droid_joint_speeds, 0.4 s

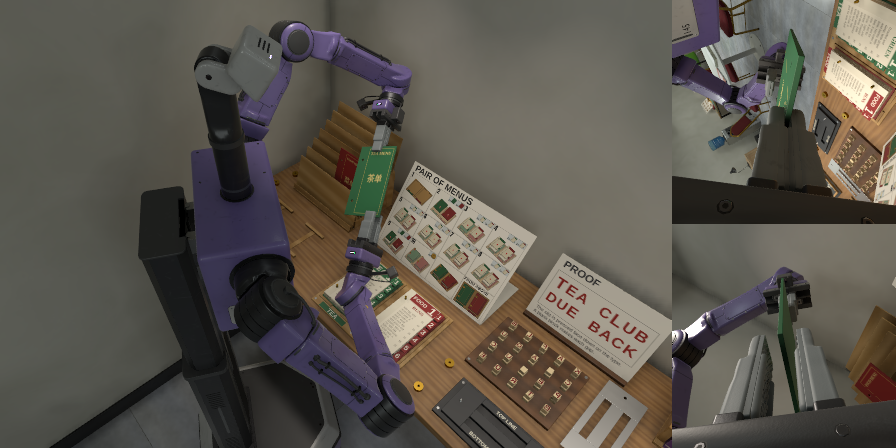R joints 49 38 81 118 93 -61 41, 376 73 298, 45 72 53, 64 16 -76, 22. L joints 148 24 -3 89 64 -120 -32, 439 242 386, -45 -73 -52, 63 16 -76, 3. Torso joints 831. Base. Camera 67 -757 1177, 17 68 -72, 97 -24 0

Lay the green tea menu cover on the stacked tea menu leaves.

[0.00, -0.01, 0.00, -0.01, 0.00, 0.00, 0.00, 1.00, -0.01, 0.00, 0.00, -0.01, 0.00, -0.01, 0.00, 1.00, 0.000, 0.000, 0.000, 0.000]
